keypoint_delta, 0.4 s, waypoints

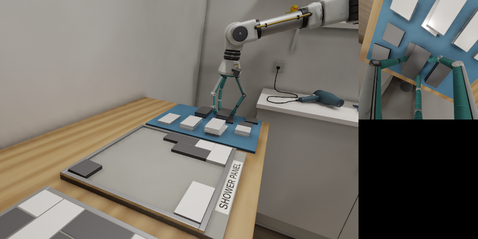R 200 263 825, 0 100 0, -91 0 41, 61, tips 0 -39 199, 30 19 199, -31 19 199. Base. Camera 303, 3 36 93, 100 -8 0

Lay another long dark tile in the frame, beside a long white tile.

R490483474493499511515501485t500507499i498494499m502494499 B500500500
